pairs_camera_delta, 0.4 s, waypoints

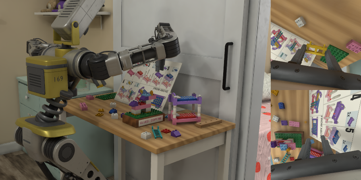R 127 -111 1720, -7 94 34, 61 -23 76, 30. L -203 -34 1940, 47 84 25, -65 14 75, 55. Base. Camera 498, 1 -98 -21

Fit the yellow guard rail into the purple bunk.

R: position x=-74 y=-28 z=+59 rotation rx=-11.4 ry=+23.6 rz=+19.3 | L: position x=+92 y=-28 z=-46 rotation rx=+15.7 ry=+20.0 rz=-14.6 grip=-10 | base forward=+0 left=+0 turn_left=+0.0
